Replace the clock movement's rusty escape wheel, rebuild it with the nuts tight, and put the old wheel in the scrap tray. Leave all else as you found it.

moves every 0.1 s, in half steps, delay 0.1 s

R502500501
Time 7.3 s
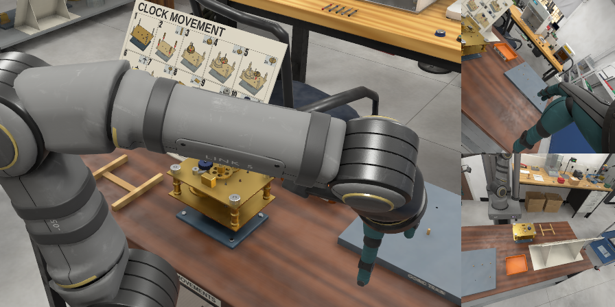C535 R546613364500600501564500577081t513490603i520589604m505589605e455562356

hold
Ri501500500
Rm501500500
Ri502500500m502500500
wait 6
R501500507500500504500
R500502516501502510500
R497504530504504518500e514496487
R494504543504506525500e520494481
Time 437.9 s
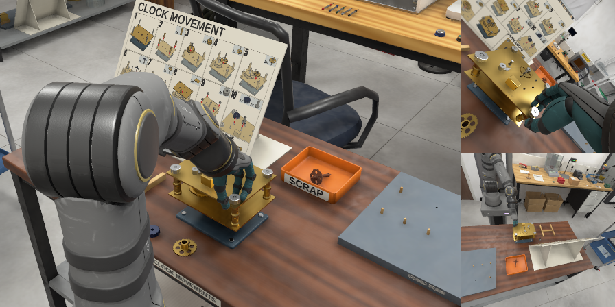C535 R503646429500600499559501581022t513522605i521557606m505557606e477559341

R505498503502430499500
R504498501502434499500
R503500501500432500500
R503498501501424502500
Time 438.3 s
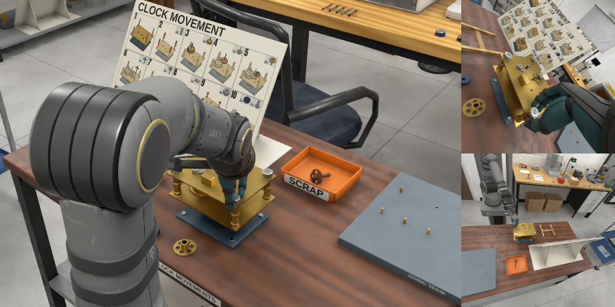C535 R504646429500600499522501598022t513522605i521557606m505557606e479559339

R501498502503414501500
R501498502503404501500
R501498504503388501500
R503498503503376501500
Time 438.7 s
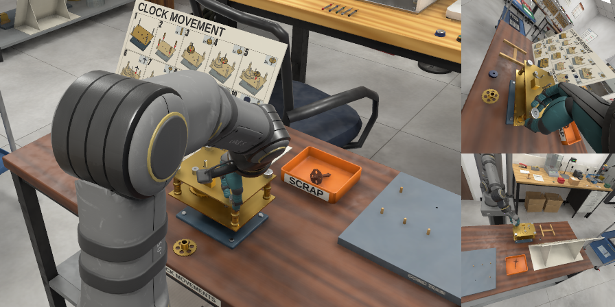C535 R504646429500600499464501593022t513522605i520557606m505557606e482560347

R503498501503366501500e527530605
R502500499501364502500
R502500499500362500500
R502502499498362501500
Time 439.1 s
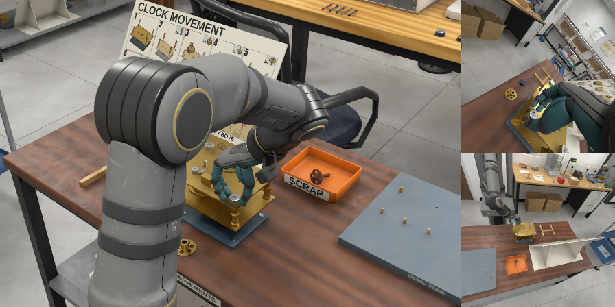C535 R504646430500600500413500549022t513522605i520557606m505557606e486564360

R504500499498364501500
R504500499498378501500t500505500i500495500m500496500
R502500499498418501500t500506500i500494500m500494500
Ri499494500
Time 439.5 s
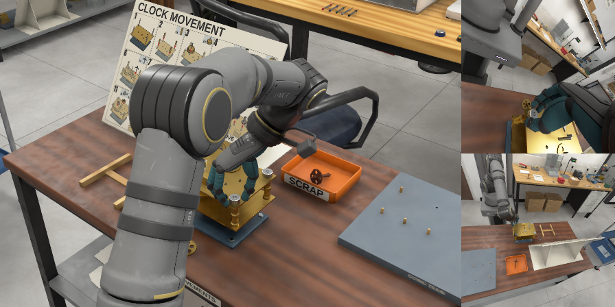C535 R504646430500600500403500475018t513524605i521555606m505555606e490572375

R501500497500488500500i499494500m500494500
Rt499500500i500494500m500499500
Rt499503499i500496499m500498499
R502500499t500509498m500496498
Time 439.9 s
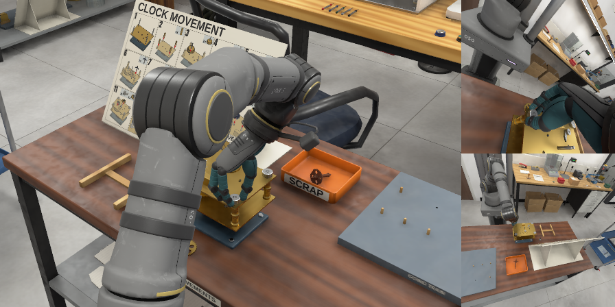C535 R504646429500600500406500465013t513525605i520549606m505552606e491574377

Rt501514496i499496498m500494497
Rt501512496
R500498500500530500500
R499498498500570500500
R501498497500604500500t501512497
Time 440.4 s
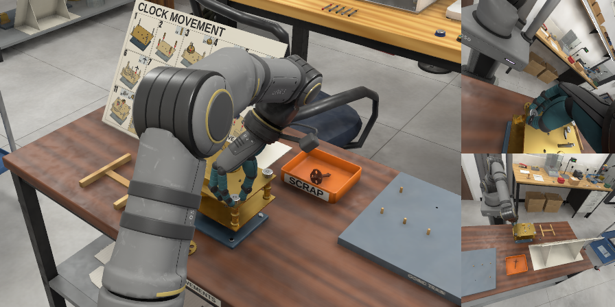C535 R504646430500600500404500473011t513527605i521549605m505551605e491574377

R501498497500620500500e476454432
R499498498501624502500t502513496i498495498m499493497
R500498500501626502500t503514496i498494498m499492497
R502498499503626501500t503515495
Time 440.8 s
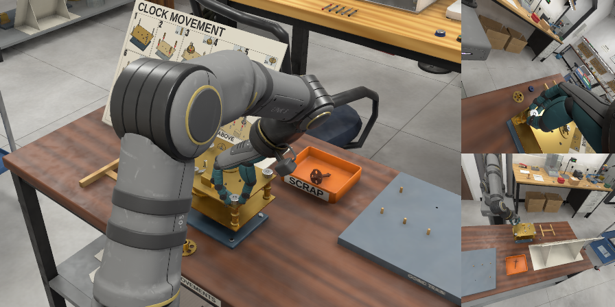C535 R504646429500600500408501540010t512527605i520548605m505551605e488567367

R502498499500626500500
R501498497500626500500
R501500497500626500500i499493497
R501500497500612500500
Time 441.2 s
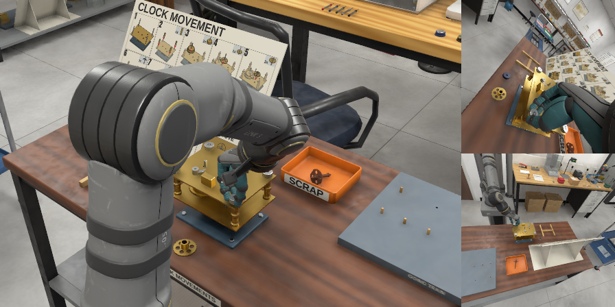C535 R504646429500600499469501595010t513528604i520549606m504551606e482560347

R501498497502592499500
R501498497501574497500
R502498499501566497500t502512496i497491497m500490496
R502498499500564500500
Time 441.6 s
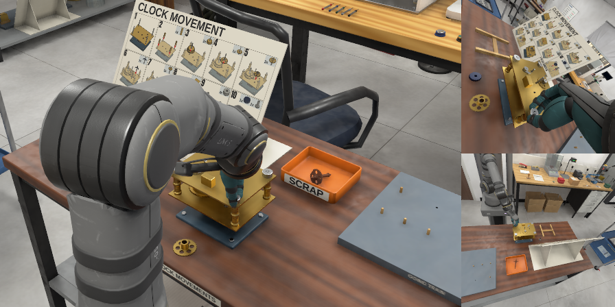C535 R504646429500600499513501599009t513529604i521550605m505552606e480559340

R502498499500564500500
R502498499500564500500
R502500499499566498500
R502500499499584498500
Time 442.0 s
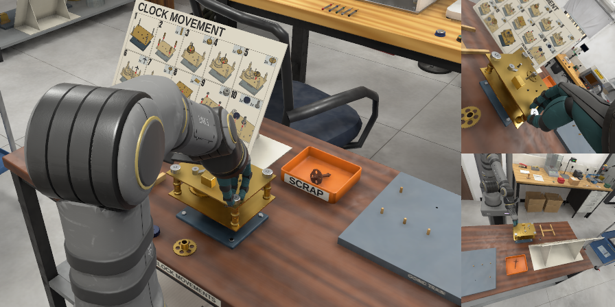C535 R504646429499600500549501587010t513529604i520550606m504552606e478559339

R504498499499598498500m500491496
R504498499501582496500
R506498498501548496500m500490496
hold
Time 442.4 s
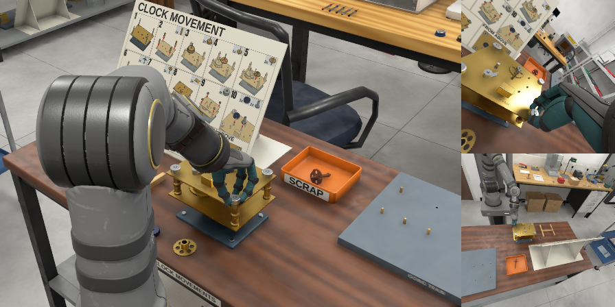C535 R504646430499600501585500553010t510529604i520549606m505552606e478560345

R505498496t506512496
hold
hold
R505498496498542501500t507515495i498491496m500489495
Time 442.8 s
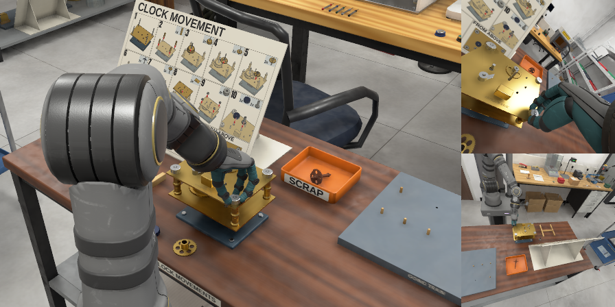C535 R504646430500600501586500551010t511529604i520549605m505552606e478560346

R505498496498582501500t507520492i498488495m500486493
R505498496498614501500t507521492i497487495
R503498497497618499500m499485493
R503498495497586499500t509522491
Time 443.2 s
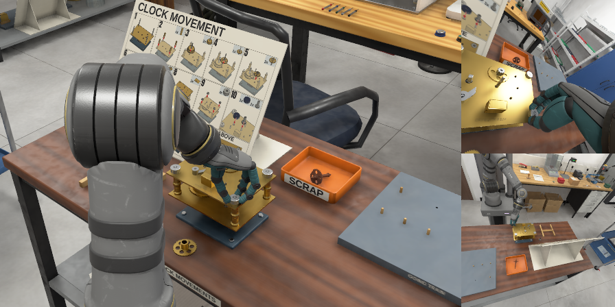C535 R504646430499600501600501509009t510528604i521548605m506552606e480561353

hold
R503498489497518499500i498492496m499484492
Rt497517493i499493497m500486494
hold
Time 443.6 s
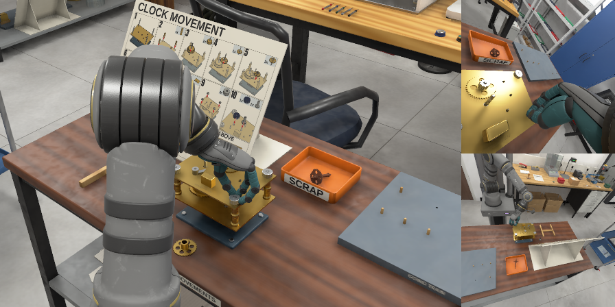C535 R504646431500600501598501481000t520535602i519544604m505552606e483564362

hold
R499498496500500500500t495514493i498491496m498487494
Rm498487494
hold
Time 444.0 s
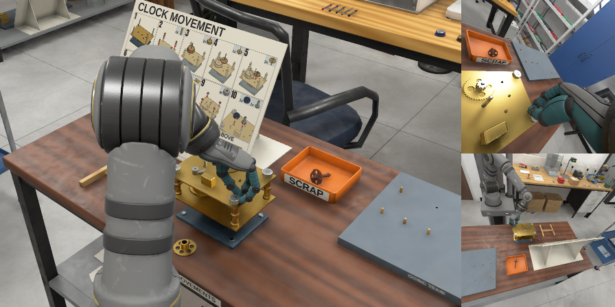C535 R505646431500600501598500480000t521541601i519546605m505550606e483564362

Rt495511495i498490496
R499498498500500500500
hold
Rm498487494
hold
Ri498488495
R496498495t495507496i498490496m500489495
